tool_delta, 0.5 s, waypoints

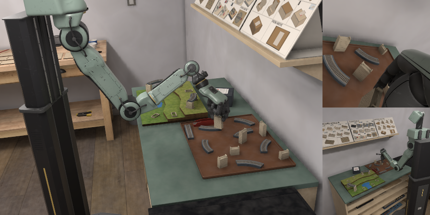R 221 751 1491, 2 100 0, 79 -2 -61, 19, tips 20 30 148, 20 83 150, 8 53 76, -14 51 67. Base. Camera 876, -3 42 91, 100 6 0

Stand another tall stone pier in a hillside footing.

R539307499501500467485t501512497i502489498m500500500r500500500 B500500500
